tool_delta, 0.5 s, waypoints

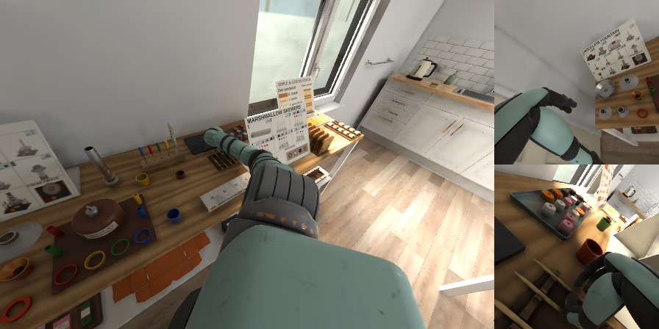R -51 602 698, -8 99 10, 79 0 61, 6, tips 15 26 91, 15 53 91, 5 37 63. L -397 99 -112, 0 100 0, 95 0 -30, 81, tips 13 10 103, 18 -89 104, 3 -90 105. Base. Head -73 42. Camera 618, 7 69 72, 100 -10 0

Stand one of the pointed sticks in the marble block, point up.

R500500501500500500494t500504500i500494500m500499500 L500500500
